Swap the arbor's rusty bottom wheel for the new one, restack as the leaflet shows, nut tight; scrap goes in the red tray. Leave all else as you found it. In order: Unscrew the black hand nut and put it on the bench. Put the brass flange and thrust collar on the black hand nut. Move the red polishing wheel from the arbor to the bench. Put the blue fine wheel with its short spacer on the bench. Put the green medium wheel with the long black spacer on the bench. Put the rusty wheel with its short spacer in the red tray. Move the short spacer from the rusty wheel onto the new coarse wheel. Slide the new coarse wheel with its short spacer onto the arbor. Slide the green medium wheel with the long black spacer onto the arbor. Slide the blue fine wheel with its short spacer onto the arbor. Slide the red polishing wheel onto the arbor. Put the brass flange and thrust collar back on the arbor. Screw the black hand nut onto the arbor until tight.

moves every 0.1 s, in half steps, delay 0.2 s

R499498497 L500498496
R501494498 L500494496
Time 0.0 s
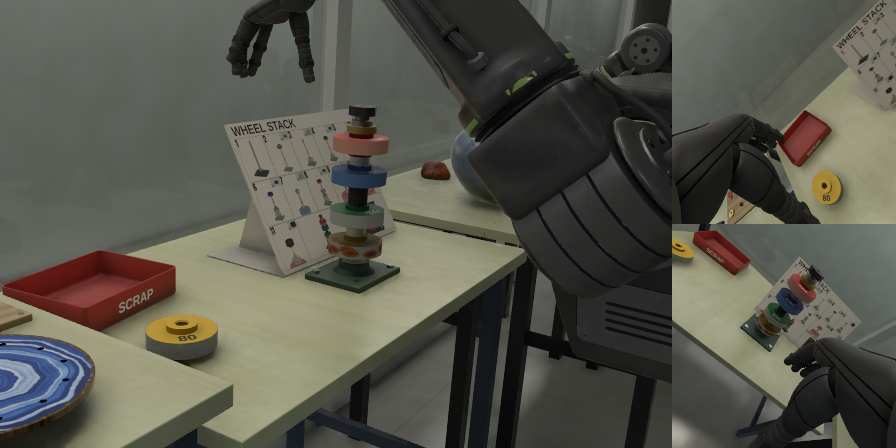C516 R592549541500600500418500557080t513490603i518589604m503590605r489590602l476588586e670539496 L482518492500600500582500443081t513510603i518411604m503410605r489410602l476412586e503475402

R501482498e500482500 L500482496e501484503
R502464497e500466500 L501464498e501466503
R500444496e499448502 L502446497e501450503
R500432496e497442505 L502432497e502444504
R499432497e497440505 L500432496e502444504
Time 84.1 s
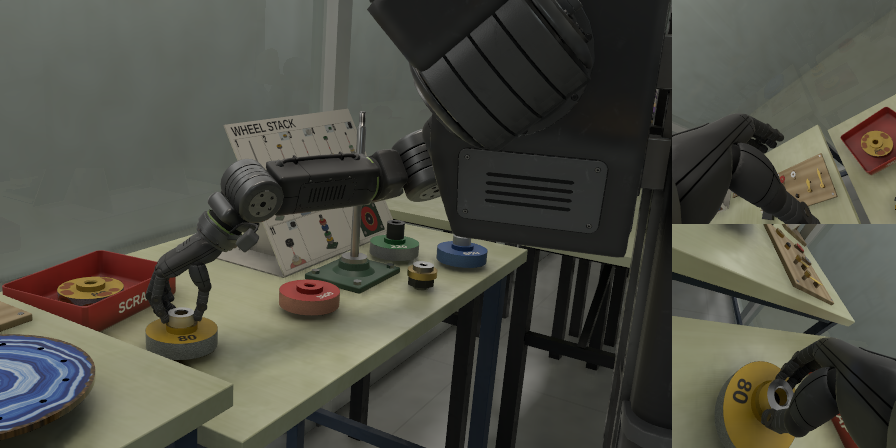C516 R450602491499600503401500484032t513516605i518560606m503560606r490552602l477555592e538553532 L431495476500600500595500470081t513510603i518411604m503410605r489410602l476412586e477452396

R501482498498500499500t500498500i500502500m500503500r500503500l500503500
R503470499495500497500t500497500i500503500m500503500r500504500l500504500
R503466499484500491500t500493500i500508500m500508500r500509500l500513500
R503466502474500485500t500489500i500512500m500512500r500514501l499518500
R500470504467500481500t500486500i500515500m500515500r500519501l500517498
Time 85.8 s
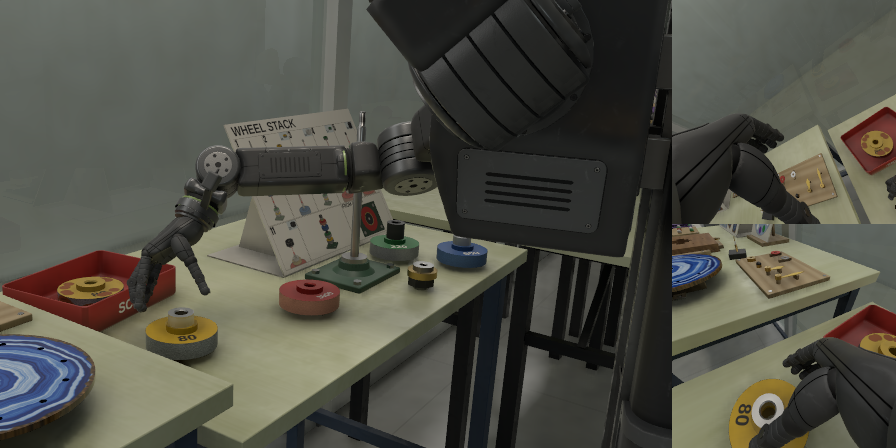C516 R446597494528577442404523484080t512493604i518586605m503586605r490586603l477583588e531551531 L431495476500600500595500470081t513510603i518411604m503410605r489410602l476412586e477452396

hold
hold
R503512495
R503526490
R504540489
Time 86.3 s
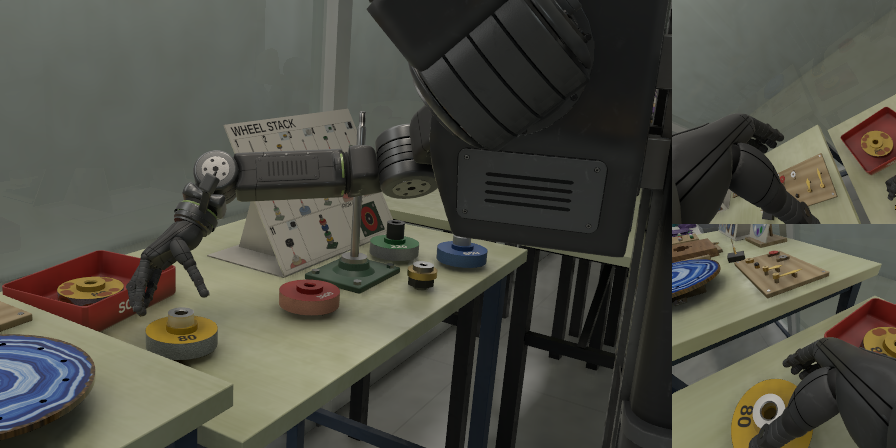C516 R446598493529574439404524484080t512493604i518586605m503586605r490586603l477583588e530552530 L431495476500600500595500470081t513510603i518411604m503410605r489410602l476412586e477452396

R504546489
R504546489
R503540490
R502526492
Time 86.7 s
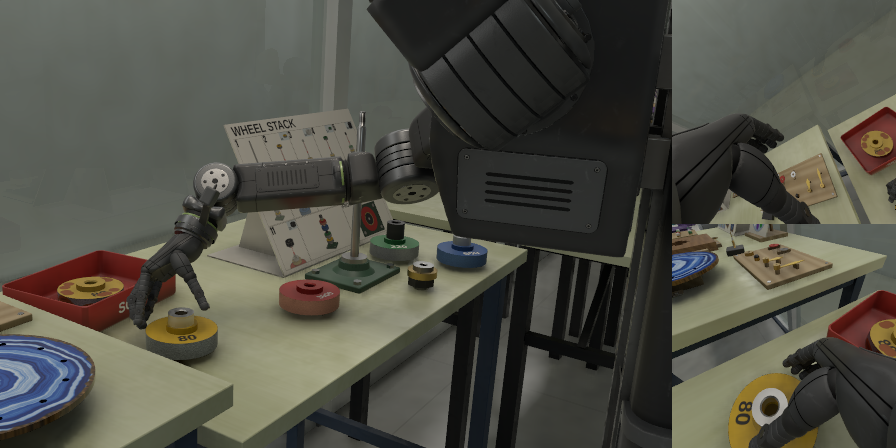C516 R446603492529574439404524484080t512493604i518586605m503586605r490586603l477584588e530554528 L431495476500600500595500470081t513510603i518411604m503410605r489410602l476412586e477452396

hold
R504504498
hold
Rr498501499
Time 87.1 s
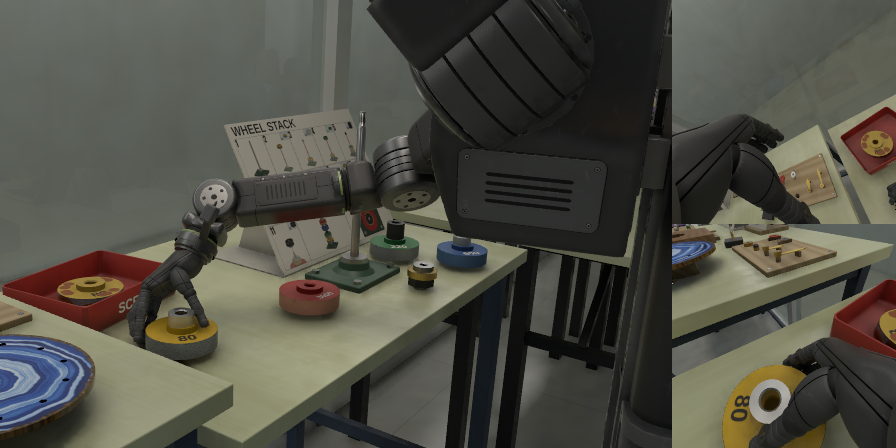C516 R446608491528574439404524484080t512493604i518586605m503586605r490585603l477583588e530556526 L431495476500600500595500470081t513510603i518411604m503410605r489410602l476412586e477452396

R502502497501500498500
Rr498501500
hold
Rr497502500
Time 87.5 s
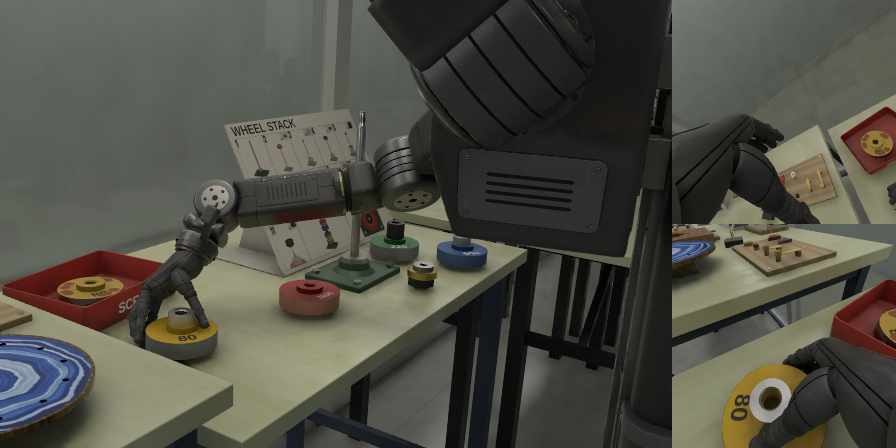C516 R447608491528575439404523485080t512493604i518586605m503586605r491585602l477584588e530556526 L431495476500600500595500470081t513510603i518411604m503410605r489410602l476412586e477452396

Rt500506500i500496500m501494500r498494500l500495502
Rt500512500i500490500m501488500r499488500
Rt500511500i500489500m500489500l500495502
Rt500506501i500501500m500498500r499499500l500501500
Rt500519502i499497502m500496501r500499500
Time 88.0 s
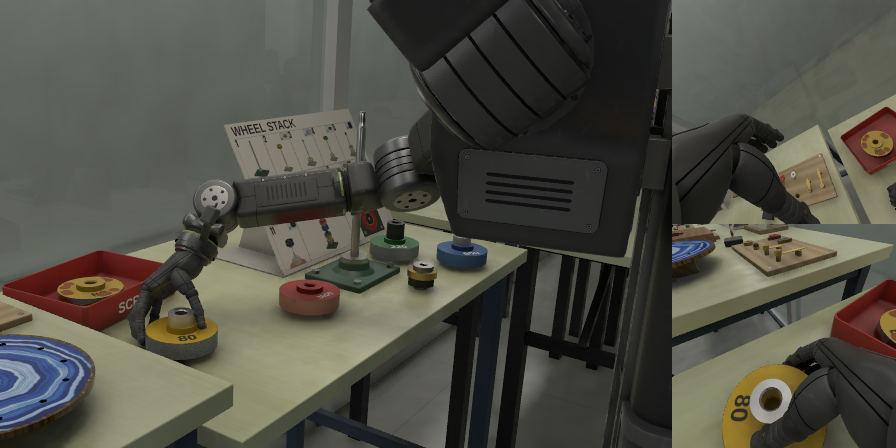C516 R446609491528575439404523485070t513497604i518579606m504581605r490579602l477577591e530556526 L431495476500600500595500470081t513510603i518411604m503410605r489410602l476412586e477452396

Rt500532500i499490502m500492500r500497501
Rt500535498i499486501m500490500
Ri500485501m500488500
R501500498
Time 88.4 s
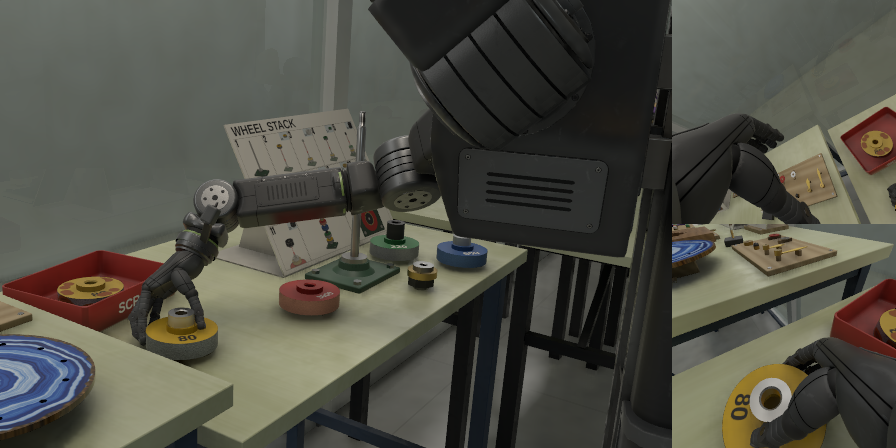C516 R447608491528574439404524485069t514499605i517579607m504582605r490580602l477578591e530556526 L431495476500600500595500470081t513510603i518411604m503410605r489410602l476412586e477452396

R501496498
R501490498t499533498
R501486498
R503476499
R505460503500502500500
R513442517500506500500e519474532
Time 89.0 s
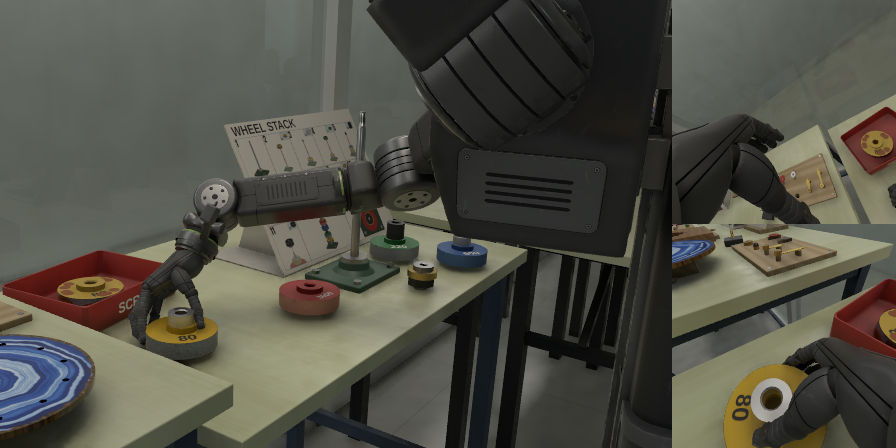C516 R447608491528574439404524485068t512500605i518579606m503582605r489581602l477578591e530556526 L431496476500600500595500470081t513510603i518411604m503410605r489410602l476412586e477452396

R525420537500512500500
R535404559500518500500
R543392573500524500500
R548388581498528499500
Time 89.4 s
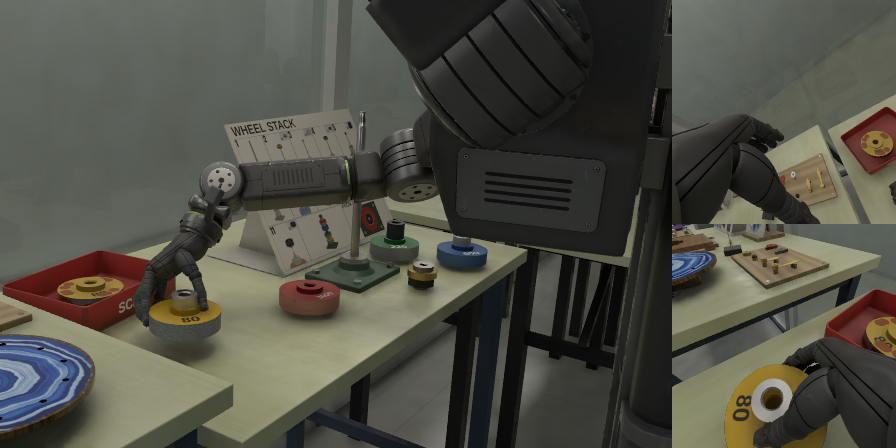C516 R448600494526575439404524488068t511500605i518579606m503583605r489581602l477578591e533552531 L431495476500600500595500470081t513510603i518411604m503410605r489410602l476412586e477452396

R549384584498530499500t503531498r502495500
R547386587498532499500
R545386591498532499500
R544386592498534499500
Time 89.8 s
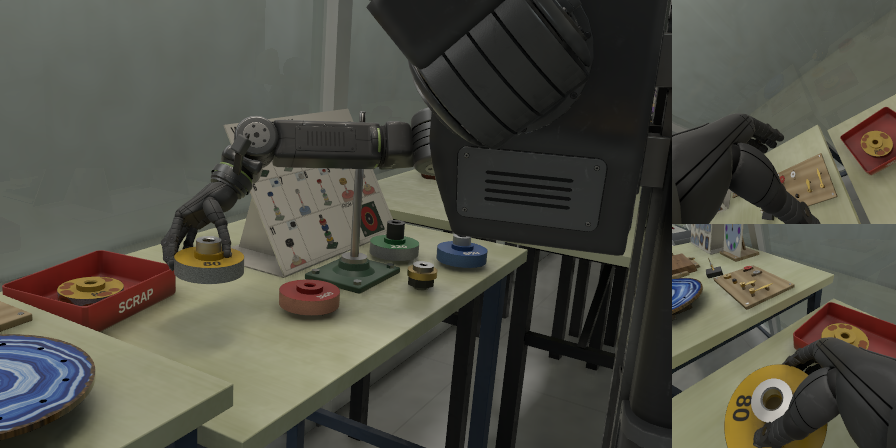C516 R455583507517575435403524502068t511500605i518579606m503583605r490581602l477578591e546543541 L431495476500600500595500470081t513510603i518411604m503410605r489410602l476412586e477452396

R544386592498536499500
R544386592498540499500
R542386591498542499500
R543386590498542499500
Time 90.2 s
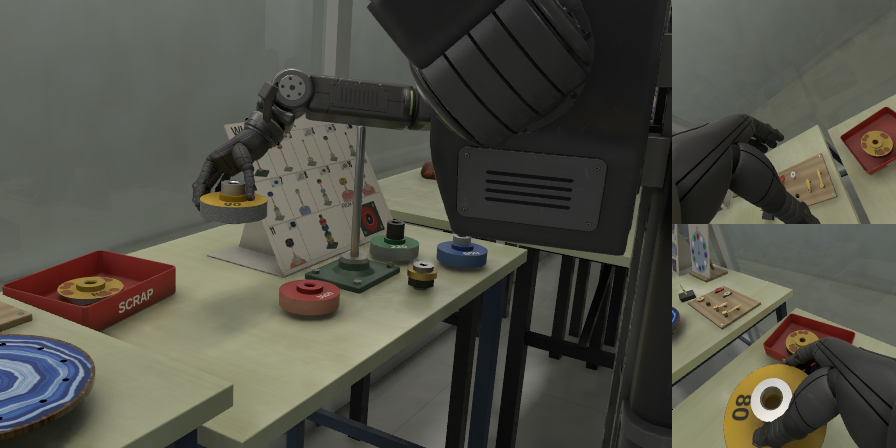C516 R462565522504574433405524521068t512500605i518579606m503583605r490581602l477578591e558531549 L431495476500600500595500470081t513510603i518411604m503410605r489410602l476412586e477452396

R544386588498544499500
R545388586500546500500
R544392583500546500500
R540404574500542500500
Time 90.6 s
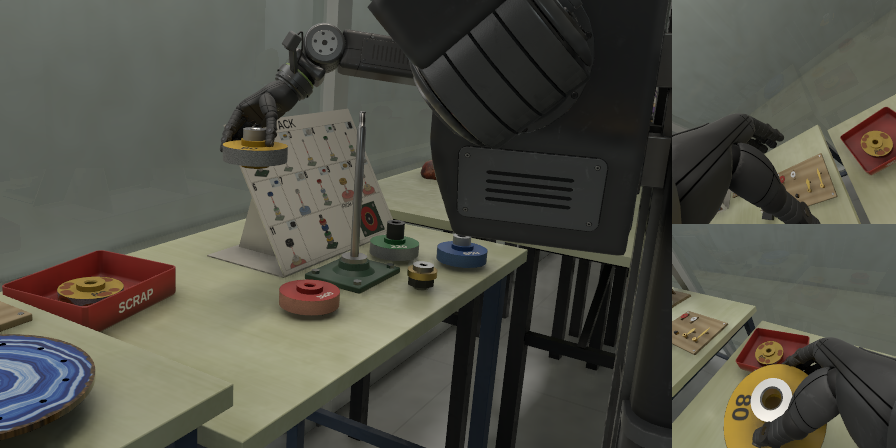C516 R468546537488573433413525543068t512500605i518579606m503583605r490581602l477578591e569517552 L431495476500600500595500470081t513510603i518411604m503410605r489410602l476412586e477452396

R535424559500534500500
R525448540500524500500
hold
hold
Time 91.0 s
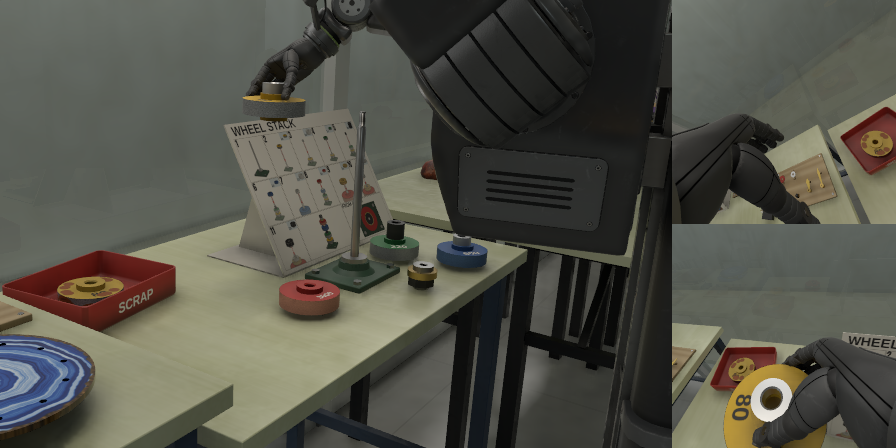C516 R474531551472573438426525563068t512500605i518579606m503583605r490581602l477578591e579502551 L431495476500600500595500470081t513510603i518411604m503410605r489410602l476412586e477452396

hold
hold
hold
R504496498
